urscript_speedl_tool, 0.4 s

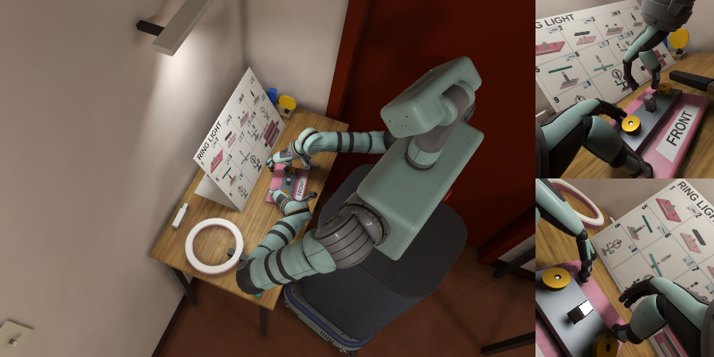R 56 1319 784, 0 100 0, -100 0 9, 34, tips 8 20 103, 20 67 105, 6 67 105. L 71 1338 674, 22 90 37, 82 4 -58, 77, tips 13 5 104, 20 -84 105, 6 -84 105. Base. Camera 1364, 1 87 49, 100 -1 0

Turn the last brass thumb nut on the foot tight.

speedl(in_tool([0.005, -0.082, 0.000, 0.00, 0.00, 0.00]), a=5) # right
rq_move(124) # right
set_thumb([0.017, -0.017, 0.003]) # right
set_index([0.000, 0.000, 0.000]) # right
set_middle([0.000, 0.000, 0.000]) # right
speedl(in_tool([0.003, -0.001, 0.002, 0.00, 0.00, 0.00]), a=5) # left
rq_move(21) # left
set_thumb([0.000, 0.000, 0.000]) # left
set_index([0.000, 0.000, 0.000]) # left
set_middle([0.000, 0.000, 0.000]) # left
set_base([0.000, 0.000, 0.000])
